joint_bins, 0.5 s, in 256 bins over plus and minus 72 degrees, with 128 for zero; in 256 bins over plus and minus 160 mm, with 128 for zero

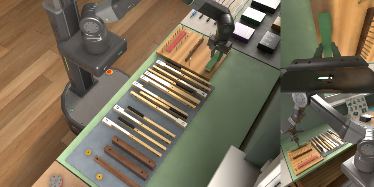R joints -35 60 61 0 59 124, 618 306 52, 0 0 -100, -100 -1 0, 29. Torso joints 405. Base. Camera 918 -766 1258, -33 45 -83, 81 59 -1

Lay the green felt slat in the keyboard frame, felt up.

128 129 128 128 127 128 1 128 128 128 128
